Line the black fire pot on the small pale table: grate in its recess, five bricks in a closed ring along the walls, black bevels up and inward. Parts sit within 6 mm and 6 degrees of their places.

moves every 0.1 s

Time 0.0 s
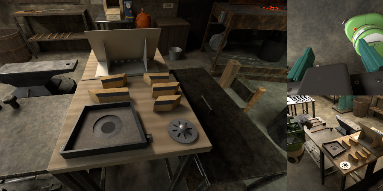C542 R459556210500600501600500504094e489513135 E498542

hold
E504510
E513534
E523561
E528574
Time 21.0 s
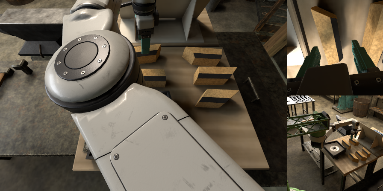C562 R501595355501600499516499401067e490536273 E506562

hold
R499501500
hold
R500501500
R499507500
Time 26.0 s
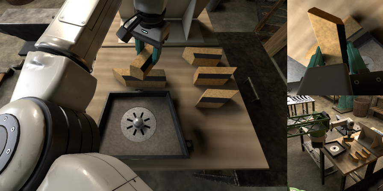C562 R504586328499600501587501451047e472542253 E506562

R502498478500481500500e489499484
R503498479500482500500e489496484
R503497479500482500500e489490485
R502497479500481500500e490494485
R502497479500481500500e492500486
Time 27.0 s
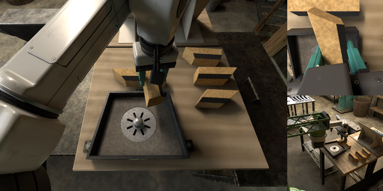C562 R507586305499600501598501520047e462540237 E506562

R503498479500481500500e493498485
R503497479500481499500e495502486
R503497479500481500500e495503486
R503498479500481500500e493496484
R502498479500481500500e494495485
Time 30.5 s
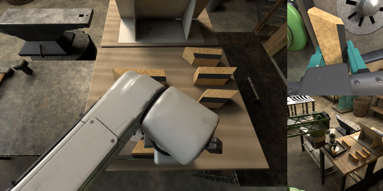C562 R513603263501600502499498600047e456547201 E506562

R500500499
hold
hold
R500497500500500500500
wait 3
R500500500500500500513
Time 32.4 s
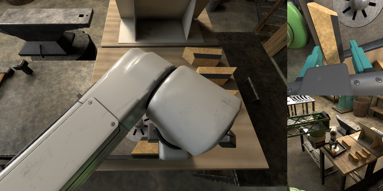C562 R516593265501600502500498600063e455544206 E506562

R534478525500501500500e507484560
R540490531500502501500e514494568
R543497534e520499568
R543499534500501500500
R544500533500502500500
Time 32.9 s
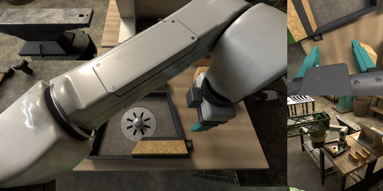C562 R537589282500600501502499600067e463539240 E506562

R544500533
R544500533500501500500
R543501533500502500500e536498545
R540505531e535498538
R534510527e530502529
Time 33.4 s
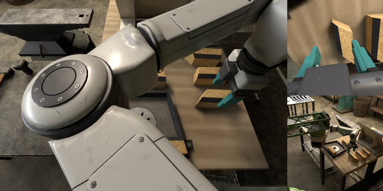C562 R560591299500600500505500600067e483539267 E506562

R523517518501501500500e522508518
R513520510e512511508
R505513504e505508502
R501505501e501502500
hold
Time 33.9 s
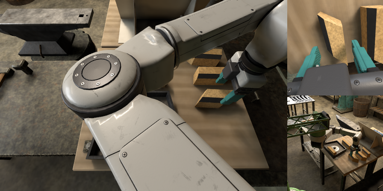C562 R565597303500600500506500600067e489542272 E506562

hold
hold
hold
R500507500499500499500
R499516500
R499521499
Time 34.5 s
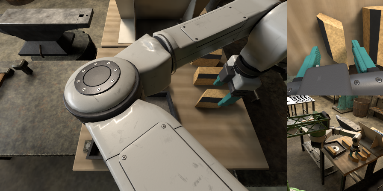C562 R565600303500600500506500600067e489545271 E506562

R500520499
R500517500
R500512500
R500506500
R500502500
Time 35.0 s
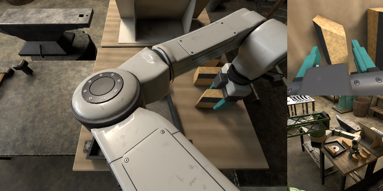C562 R565608303500600500506500600067e489549270 E506562

hold
R500500499500500500460
R500500499500500500460
R500500500500500500460
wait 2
R500499500500500500460
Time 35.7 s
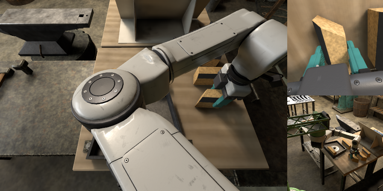C562 R565609303501600500506500600048e489550270 E506562

R500499499500500500460
R500499499500500500490
R500499500500500500490
R500499500500500500490
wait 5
R500487500e500489503
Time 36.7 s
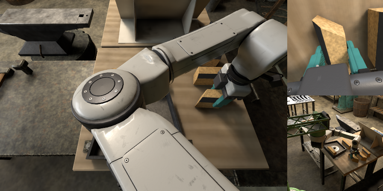C562 R565609303501600499506501600048e489550270 E506562

R500473500
R500460499
R499455499500501500500
R496459498500502500500
R493469496500505500500e493481498
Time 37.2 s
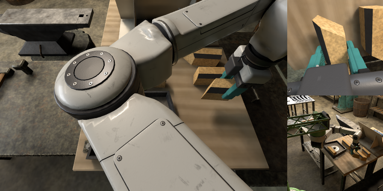C562 R564590303501600500507500600048e488540271 E506562

R490478495500511500500e491485495
R487483494500516500500e490496492
R485489492500519500500
R483492491500519500500
R482494491500519501500
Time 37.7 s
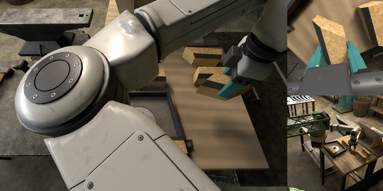C562 R557583299501600500535500594048e482537266 E506562

R482496491500519501500
R482498491499519500500e487507485
R482498491499519500500
R482499491500519500500
R482498491500519500500
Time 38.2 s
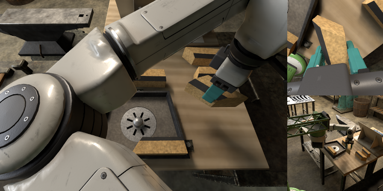C562 R547582294500600500566500575048e475539258 E506562

R481498491500519500500
R482498491500519500500
R482498491500519500500
R482498491500519500500e489498482
R482498491500519501500e487496481
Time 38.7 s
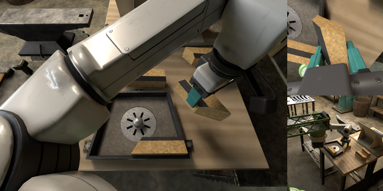C562 R537582290500600500588500547048e468539248 E506562

R481499491499519501500e488496481
R482498491499519500500e488497480
R482498491500519500500
R482498491500519500500
R482498491500519500500e492507479
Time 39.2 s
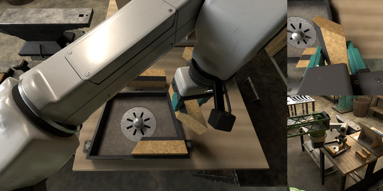C562 R527582285500600500599500513048e462538237 E506562

R482498491500519500500
R482498491500520500500e491496478
R481498491500520500500e492490479
R481498491500519501500e491493477
R482498491500519500500e493491478
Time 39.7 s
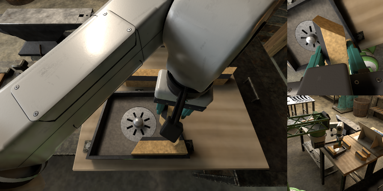C562 R517583280500600500597500477048e458538225 E506562

R482498491500519500500e493489477
R482498490499519500500e494492478
R482498490500519500500e496496478
R482498491500519500500e496498478
R482498491500519501500e496499478
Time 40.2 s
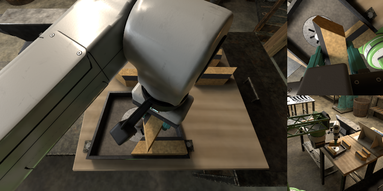C562 R508582275500600500583500444048e455535213 E506562

R482498491500519501500e498500480
R482498491500519500500e499499480
R482498491500519500500e498497478
R482498491500519500500e499498479
R482497491500519500500e500498481
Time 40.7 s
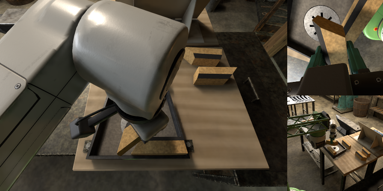C562 R499583271500600501561501421048e454535201 E506562

R482498491500519500500e500497480
R482499491500519500500
R482499491500520500500
R482500491500520500500
R482502491500519500500
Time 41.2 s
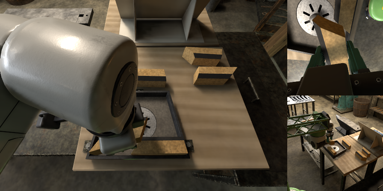C562 R488583265500600501525501403048e454535191 E506562

R485506493500519500500
R488509494500518500500
R493506496500511501500
hold
hold
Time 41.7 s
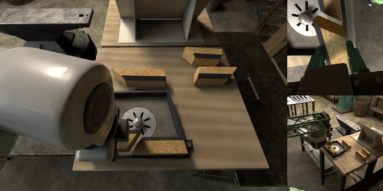C562 R483586263500600501501501400048e455537185 E506562

R500500499
R500504499499501500500
R500509499
R500511499e501505499
R500513499e501505497
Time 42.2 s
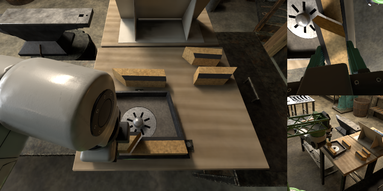C562 R483590263500600500500500400048e455539185 E506562

R500514500e501506498
R500514500e501508498
R500513499e501509496
R500513499e501508496
R501512499e502508499
